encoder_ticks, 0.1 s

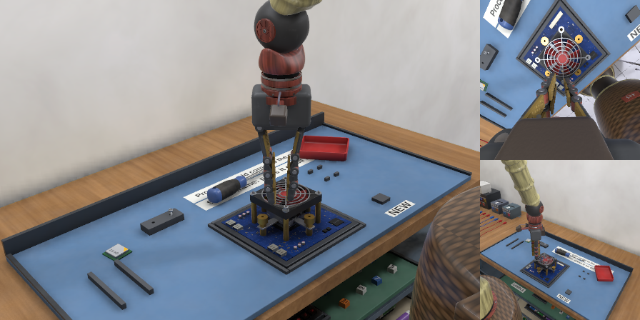R joints -22 4 39 109 1 27 54, 434 164 120, 1 1 -100, -54 -84 -2, 18. Torso joints 253. Camera -304 622 596, 80 -41 -43, -48 -88 -4
1799,2090,2492,3290,2056,2356,2663,18,253

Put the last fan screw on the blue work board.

1803,2092,2497,3295,2053,2353,2684,18,253
